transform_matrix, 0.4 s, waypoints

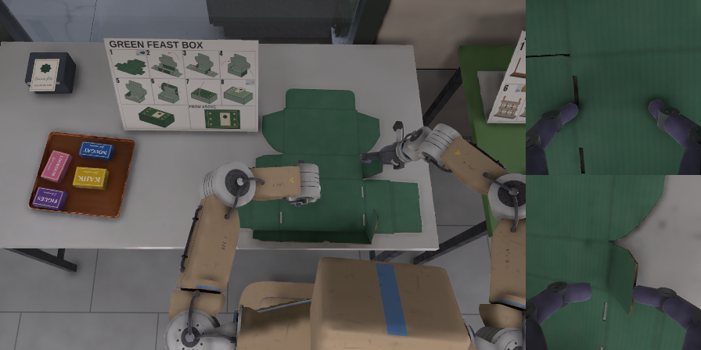R 533 -151 68, 16 29 -94, 8 -96 -28, 38, tips 0 -29 130, 0 26 129. L 433 76 18, 23 0 -97, 1 -100 0, 76, tips 0 46 146, 0 -46 146. Base. Camera 29 160 1297, 34 1 -94, 5 -100 1
right matrix: 0.984 0.076 0.163 0.533 0.026 -0.956 0.292 -0.151 0.178 -0.283 -0.943 0.068; gripper: 0.038; thumb: 0.000 -0.029 0.130; index: 0.000 0.026 0.129
left matrix: 0.973 0.009 0.233 0.433 0.009 -1.000 0.000 0.076 0.233 0.002 -0.973 0.018; gripper: 0.076; thumb: 0.000 0.046 0.146; index: 0.000 -0.046 0.146
base: 0.000 0.000 0.000

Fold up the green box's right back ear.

right matrix: 0.984 0.075 0.160 0.533 0.021 -0.949 0.314 -0.143 0.175 -0.305 -0.936 0.071; gripper: 0.035; thumb: 0.000 -0.028 0.130; index: 0.000 0.023 0.130
left matrix: 0.974 -0.006 0.225 0.430 -0.007 -1.000 0.002 0.077 0.225 -0.004 -0.974 0.007; gripper: 0.073; thumb: 0.000 0.045 0.146; index: 0.000 -0.044 0.148
